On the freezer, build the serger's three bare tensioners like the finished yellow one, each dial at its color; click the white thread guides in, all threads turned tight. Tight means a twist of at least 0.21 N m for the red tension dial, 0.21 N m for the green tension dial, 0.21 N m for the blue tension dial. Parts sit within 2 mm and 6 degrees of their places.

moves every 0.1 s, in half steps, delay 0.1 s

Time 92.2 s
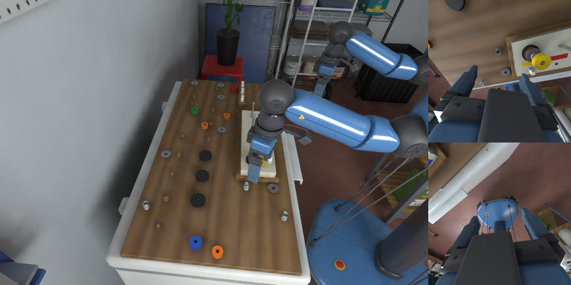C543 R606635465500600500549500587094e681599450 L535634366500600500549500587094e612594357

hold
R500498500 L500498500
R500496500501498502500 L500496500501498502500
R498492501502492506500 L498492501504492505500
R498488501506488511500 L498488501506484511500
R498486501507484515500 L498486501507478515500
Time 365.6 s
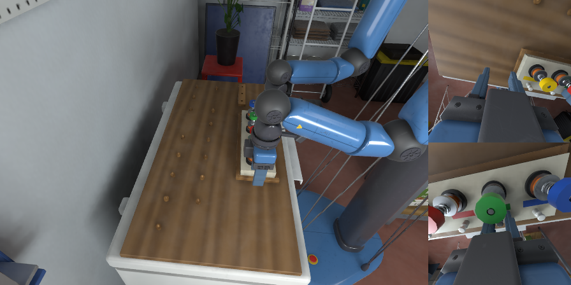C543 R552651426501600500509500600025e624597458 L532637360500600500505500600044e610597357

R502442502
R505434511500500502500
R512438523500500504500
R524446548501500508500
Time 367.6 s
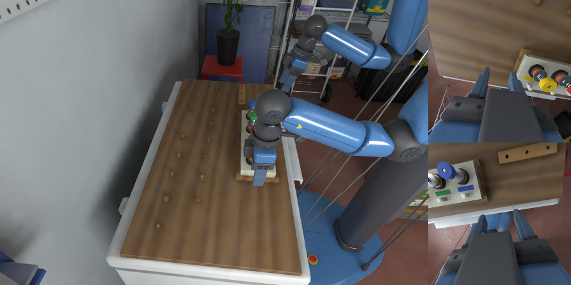C543 R571629469476597502508500600060e662595461 L532637360500600500505500600044e610597357

hold
hold
hold
hold
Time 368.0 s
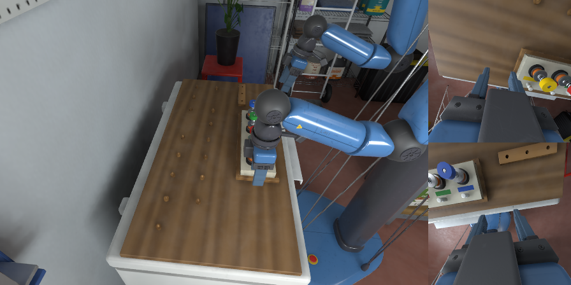C543 R571630469476597502508500600060e662595461 L532637360500600500505500600044e610597357

hold
hold
hold
hold
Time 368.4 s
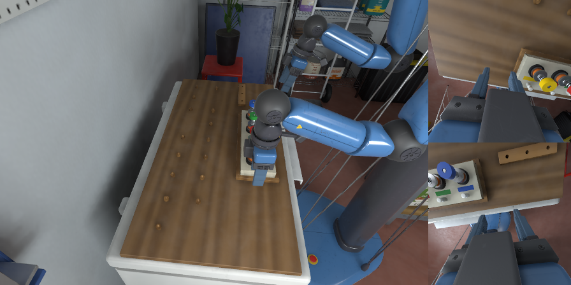C543 R571630469476597502508500600060e662595461 L532637360500600500505500600044e610597357

done
